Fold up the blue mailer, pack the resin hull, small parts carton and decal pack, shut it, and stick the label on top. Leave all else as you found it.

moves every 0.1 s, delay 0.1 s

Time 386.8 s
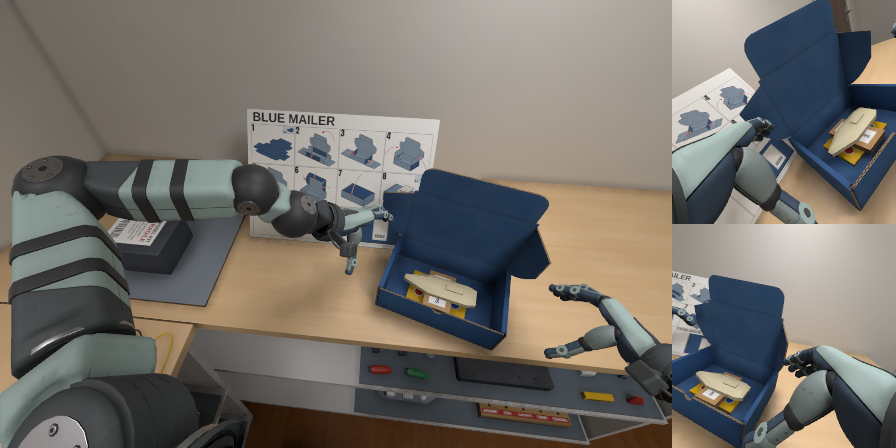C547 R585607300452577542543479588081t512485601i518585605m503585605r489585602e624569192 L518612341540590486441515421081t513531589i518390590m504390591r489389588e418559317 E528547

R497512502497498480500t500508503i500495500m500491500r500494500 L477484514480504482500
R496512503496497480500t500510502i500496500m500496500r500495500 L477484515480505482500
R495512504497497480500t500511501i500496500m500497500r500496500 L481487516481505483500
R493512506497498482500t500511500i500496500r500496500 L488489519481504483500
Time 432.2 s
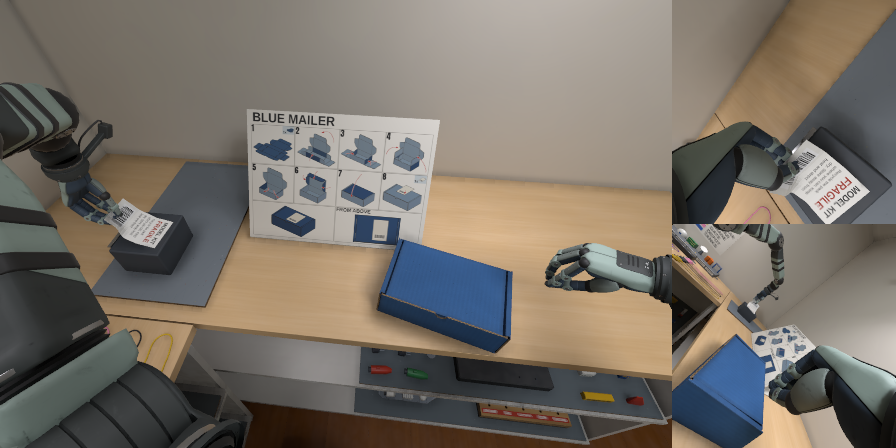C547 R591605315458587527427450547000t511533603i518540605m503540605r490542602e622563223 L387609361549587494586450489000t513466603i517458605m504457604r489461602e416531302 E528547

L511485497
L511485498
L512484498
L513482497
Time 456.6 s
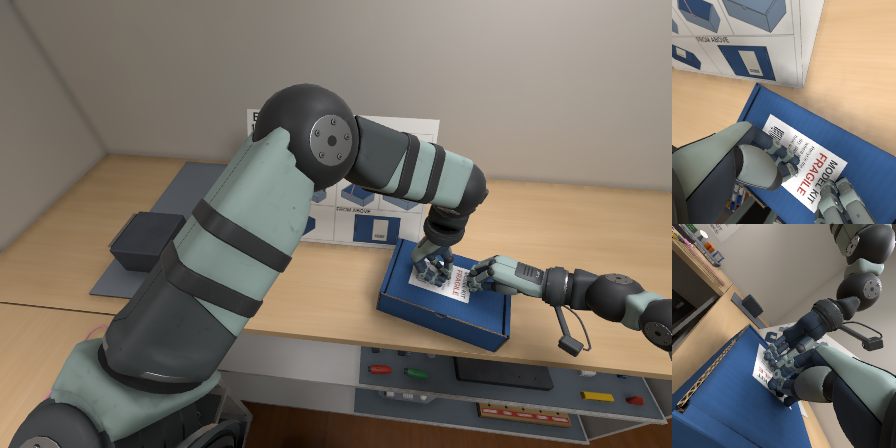C547 R568625325458586528428450547000t512544603i520537601m503541607r490538602e618575236 L555624331551579466566439457000t511465603i519459605m502458604r489458603e495534306 E528547

R471496493t494490502i502505502m500501499r500504500 L485497495m500500501
R474505494 L487505495t501493498i500503499m500502500
R488511497e498510504 L493510498t501497500i500499500m500501500
R503510498t494491502 L495509501
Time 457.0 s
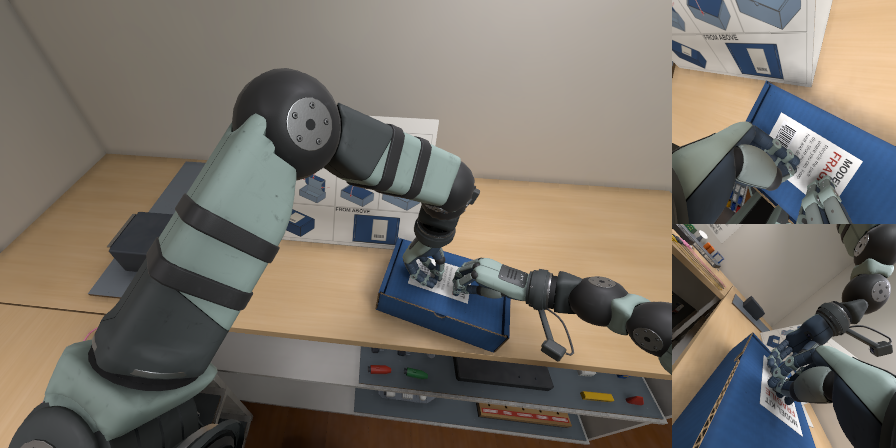C547 R560625323458587527428450547000t512543603i522540603m503541606r490541602e618574236 L551624330551579466566439457000t510464602i519460605m502458605r489458603e491531307 E528547

R511506496t495496501i500497499m500498500r500499500 L492506503
R515505495i500496498m500495499r500496500 L486505506
R515504494t497500499i499494498m501492498 L483503507
R510498496t499500499i499496499 L488497505
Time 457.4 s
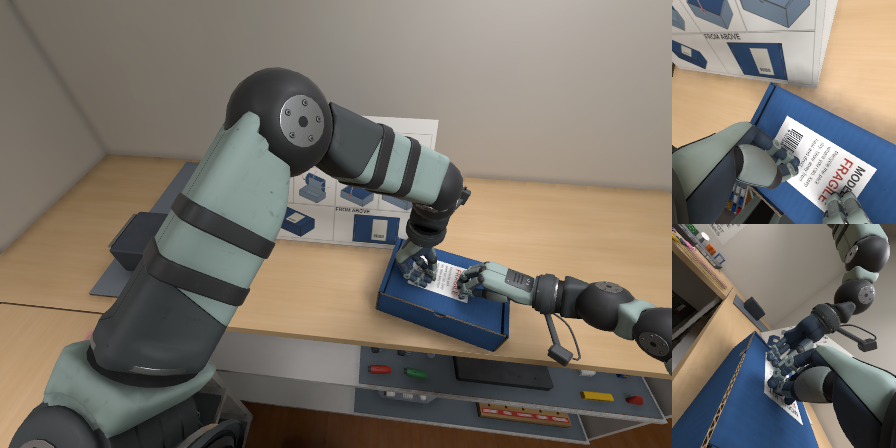C547 R564626322458586528428449547000t510542604i521539602m501545608r489540602e618576235 L547625332551579466566439457000t510466604i518461604m503462604r489458603e489531309 E528547

R503493501t500500499i499497500 L497492504t501496499
R495492516t500501499i498497500 L515493510
R490496529t500498500i499503502m501499498r500504500 L528497515t501498499
R491505523t500498501i498504502 L522506512
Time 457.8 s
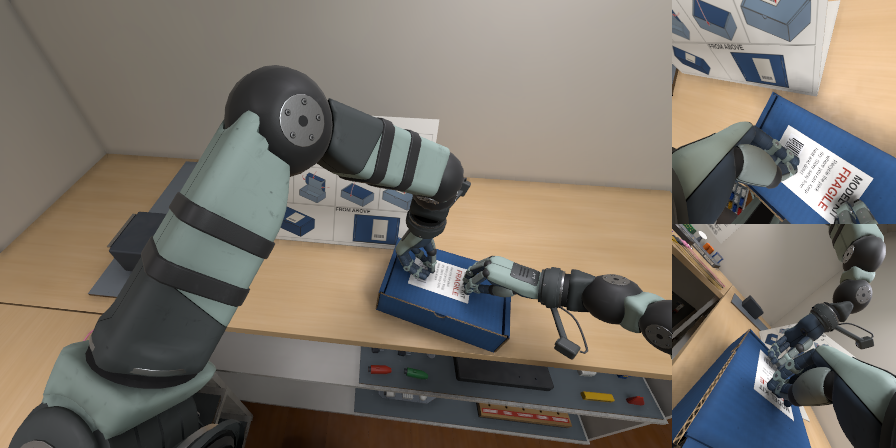C547 R564623325458586527428450547000t511540603i520537603m502541607r490538602e618574235 L550622335551579466566439457000t510464603i518460605m502457605r489458603e489531308 E528547

R496512509t501500500i498502501 L507511505
R502509498t501503499i499498500m501497498 L495508501t501498499i501498500
R508507494i499494498m501494498r500497500 L490506501
R513506493t502502499 L485506505
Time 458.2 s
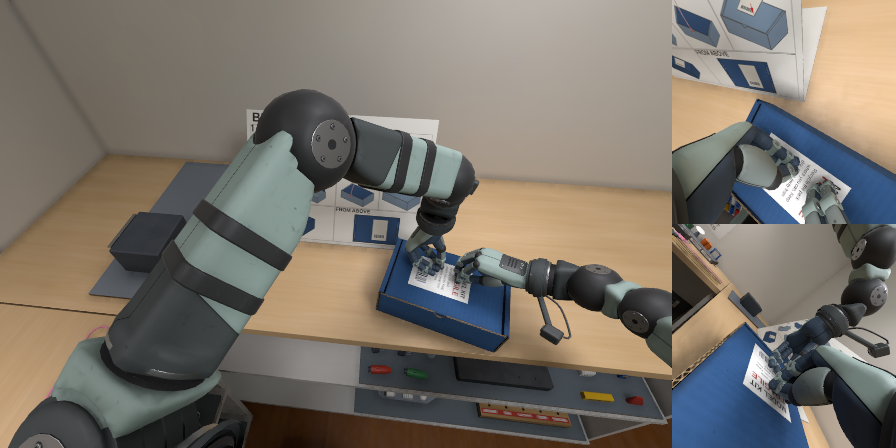C547 R564625330458586528428449547000t511542603i519540605m503545607r490542602e615575241 L553624338551579466566439457000t511466604i518462604m503462603r489458603e494536308 E528547

R515506493m500490497 L483505506i501496501
R510506496t503502499i498496498m500490496 L487505505
Rr500499500 Lt501496498m499494502
hold
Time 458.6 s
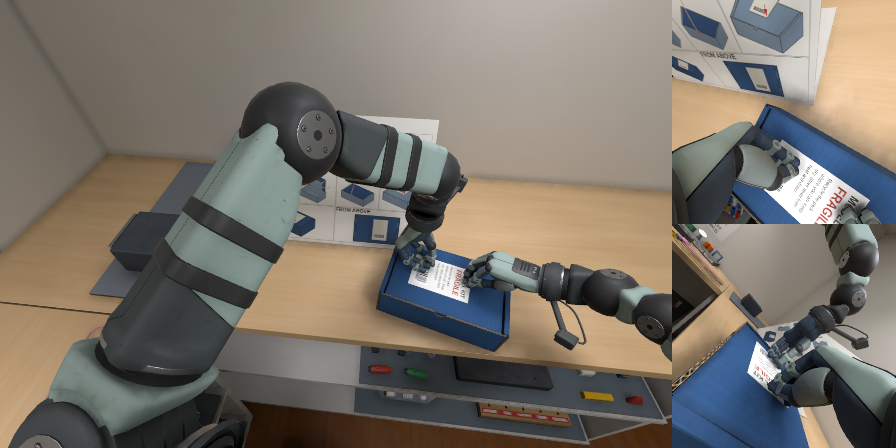C547 R568625328458586528428449546000t510541603i518537604m502546608r490539602e617575239 L549624340551579466566438457000t511467604i518462604m503463603r489458602e491535310 E528547

hold
Lt501496499i501495501
Rt503499500i500498499m502491496
Lt501497499
R501503499t502498500i501500500m501492496r500502500 L496501501t501498499i502494502m498492503r500499500
R501493498t502490502i502509503m500503499r499510501 L496492501t501507500i502486503m498485504r500492501
R503483497t502478502i502521503m500513498r498522501 L495482500t500519501i502475503m497477504r500483501
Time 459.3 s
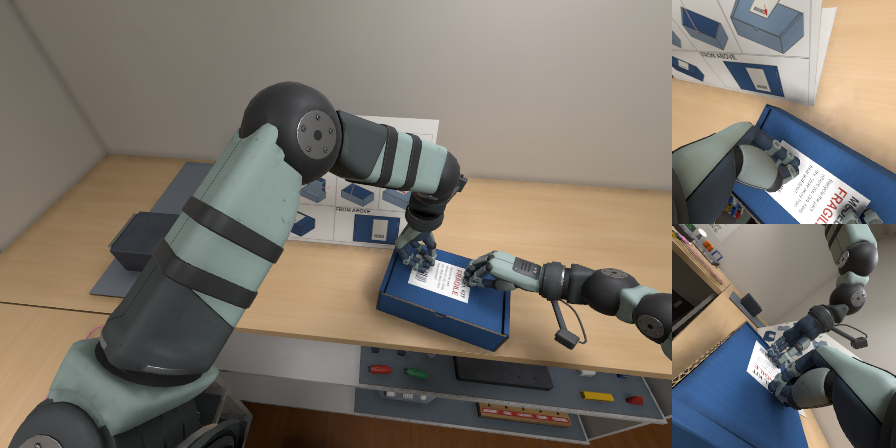C547 R568625328458586528428449547000t510540602i518537603m503546608r489538602e617575239 L549624340551579466566439457000t511467603i519462604m503462603r489458602e491534310 E528547

R504474496t502475502i501526502m500521498r499522500e503491494 L493475499t500524500i501476501m498475502r500480500
R510473492t501480500i500518500r501515499 L486473498t500517500i499481499m501484500
R520474487t500490500i499512499m500510499r502509499 L475474497t501508500i499490498r500493499
R530474483t500496500i498506500r501506500 L466474498i499496499r500495499
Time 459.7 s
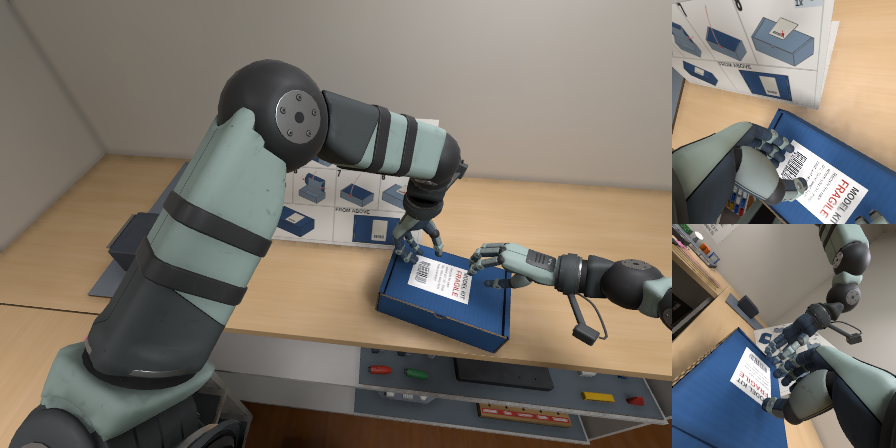C547 R571617325458586528428450548032t512517604i520560606m503562605r488560602e618571234 L546616340551579466566439457039t511487603i520437607m501436606r489438603e487528307 E528547

R535474482i498503500 L460474498t501500500i499499499m501499499
R537474481t501500500r500502500 L458474498t500499500m501500499r500498500
R537473481 L458474497i499501500
R537474480 L458475497t500499501
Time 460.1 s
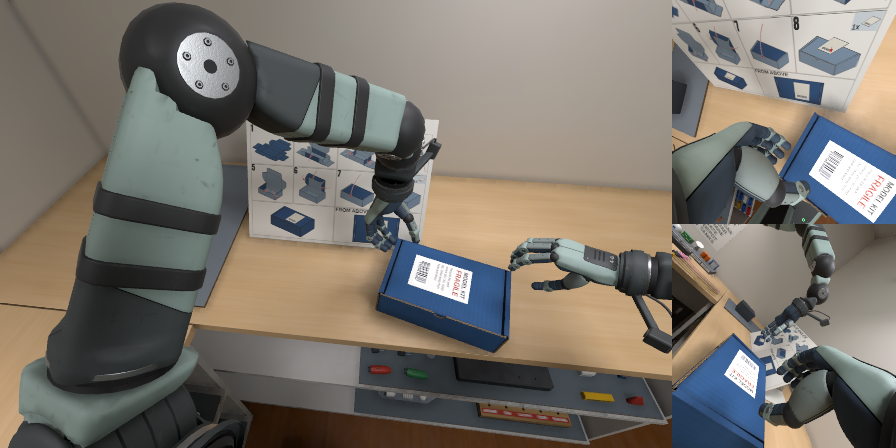C547 R585606318458586528428450548040t512513604i518566606m503566605r489566602e621565226 L530605339551579467566439457044t512489604i519433605m502433605r489434602e472519304 E528547

R537474480 L458475498
R531478484 L465479498t500499500
R516488491 L481488498t501498500m500501500
hold
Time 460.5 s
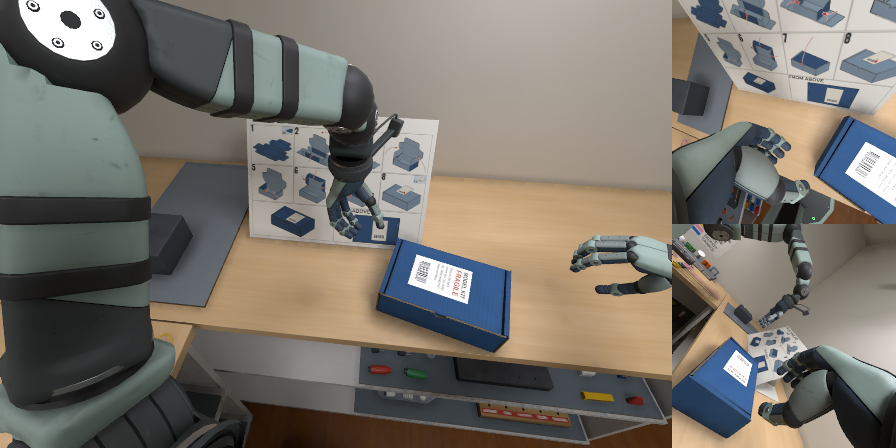C547 R601596311458586528428449547040t512513604i518566606m503566605r490566602e622559220 L514595339551579467566439457042t512488604i518434606m503434605r489434602e459512299 E528547

R500501500
hold
L498500499500500499500
hold
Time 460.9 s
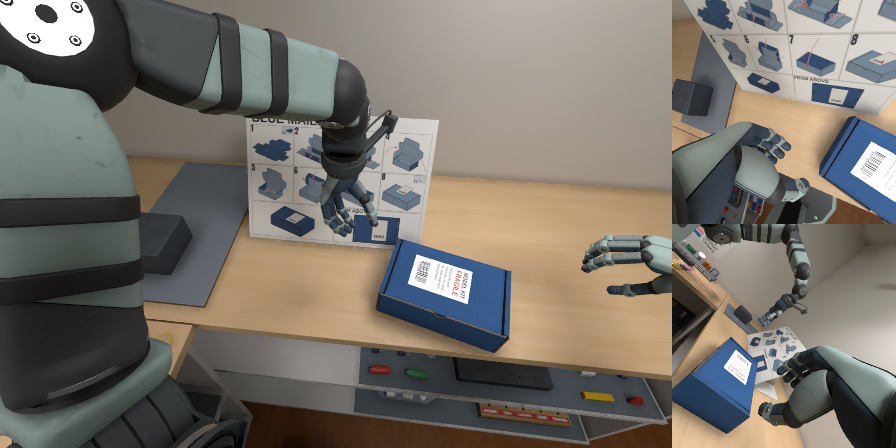C547 R602595310458586527428450547040t512513604i518566606m503566605r490566602e622559219 L513594339551579466567439457040t513487604i518434606m503435605r489434602e458511298 E528547

L498499499
hold
hold
hold
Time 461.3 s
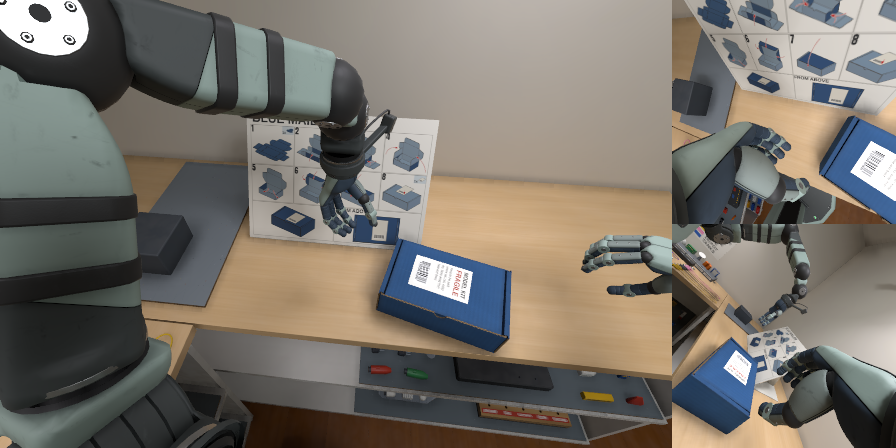C547 R602595310458586528428450547040t512513604i518566606m503566605r490566602e622559219 L513594339552579466566438457040t513487604i518434606m503435605r489434602e457511298 E528547

hold
hold
hold
hold
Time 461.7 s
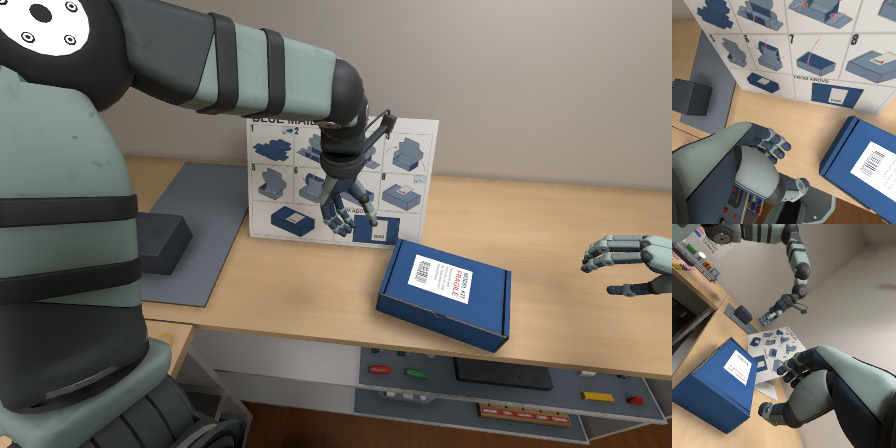C547 R602595310458586527428450547040t512513604i518566606m503566605r490566602e622559219 L513594339552579466566438457040t513487604i518434606m503435605r489434602e457511298 E528547

hold
hold
hold
hold
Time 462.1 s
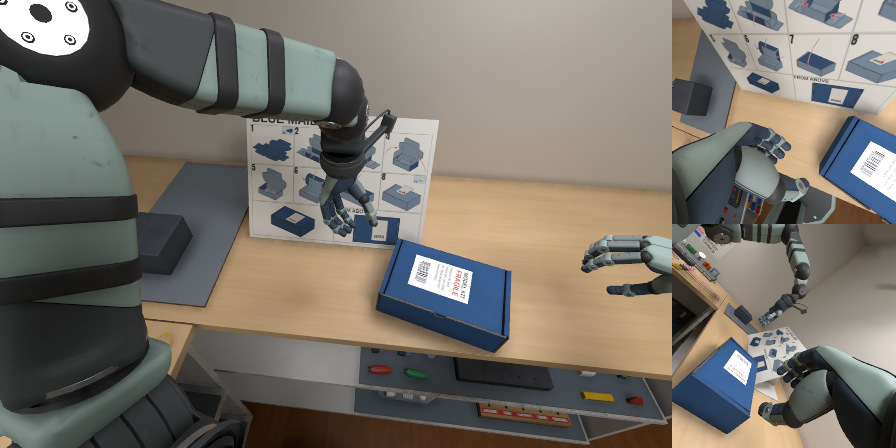C547 R602595310458586527428450547040t512513604i518566606m503566605r490566602e622559219 L513594339552579466566438457040t513487604i518434606m503435605r489434602e457511298 E528547

done
